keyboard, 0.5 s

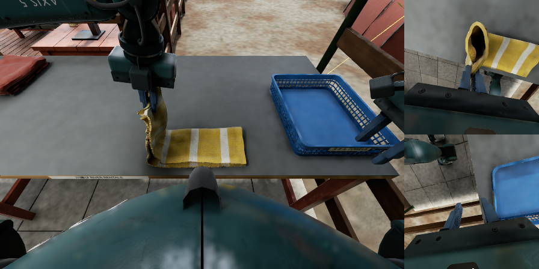R 347 281 186, 0 100 -1, -1 1 100, 45. L -121 262 290, -15 99 0, 99 15 0, 7. Base. Head 0 52. Camera 1241, 0 79 62, 100 0 0

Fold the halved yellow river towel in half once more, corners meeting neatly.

L> a5 r1 x7
